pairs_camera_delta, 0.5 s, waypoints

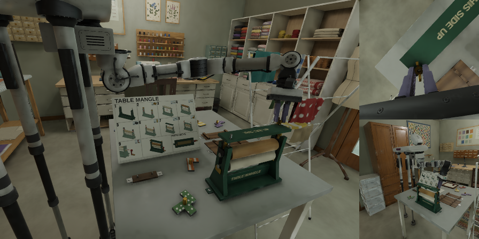R 395 -1 675, -12 99 10, -98 -13 17, 16. Base. Camera 500, 6 -92 -39

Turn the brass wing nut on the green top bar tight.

position x=+11 y=+2 z=+2 rotation rx=+16.8 ry=+2.6 rz=-2.5 grip=+30 | base forward=+0 left=+0 turn_left=+0.0
